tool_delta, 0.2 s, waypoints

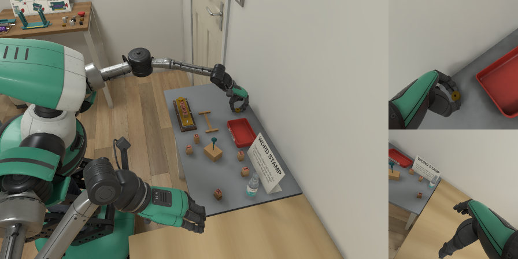R -54 539 242, 0 100 0, 100 0 10, 96, tips 15 -12 123, 21 106 124, 4 106 125, -13 107 122, -28 104 102. L 193 749 852, 0 100 -1, -97 -1 -23, 21, tips 15 -28 124, 24 -64 126, 6 -63 125, -10 -40 66, -22 -39 59. Camera 765, -1 72 69, 100 1 0

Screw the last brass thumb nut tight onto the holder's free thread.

R500500500 L500500497500500498484t501491498i499503499m500504499r500500497l501499498
